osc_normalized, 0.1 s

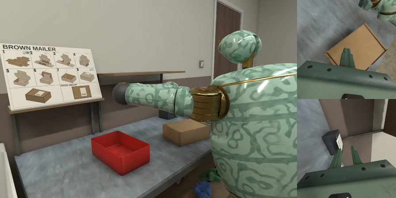R 753 -157 116, 98 21 -1, 1 1 100, 28. L 512 67 146, 39 -43 -82, -74 -67 0, 0. Base. Camera -324 652 422, 89 -43 -17, -44 -90 -2

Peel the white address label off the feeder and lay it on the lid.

[0.031, 0.010, -0.034, 0.012, -0.007, 0.000, 0.49, 0.000, 0.000, 0.000, 0.000, 0.000, 0.000, 1.00, 0.000, 0.000, 0.000]
